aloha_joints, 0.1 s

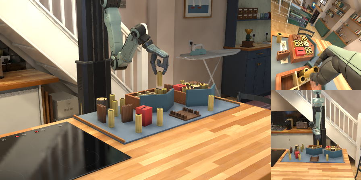R joints 18 11 124 31 -108 -38, 531 -29 1138, 1 -1 -100, 80 60 0, 12, tips 20 34 149, 21 76 150, 8 53 80, -13 50 72. Torso joints 831. Base. Camera 1712 -1405 1494, -69 68 -25, 71 71 0
[0.310, 0.186, 2.173, 0.534, -1.888, -0.659, 0.10, 0.020, 0.034, 0.149, 0.021, 0.076, 0.150, 0.008, 0.053, 0.080, -0.013, 0.050, 0.072, 0.831, 0.000, 0.000, 0.000]

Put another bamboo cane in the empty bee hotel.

[0.275, 0.163, 2.192, 0.545, -1.891, -0.653, 0.00, 0.020, 0.039, 0.148, 0.022, 0.071, 0.149, 0.008, 0.053, 0.081, -0.013, 0.050, 0.072, 0.831, 0.000, 0.000, 0.000]
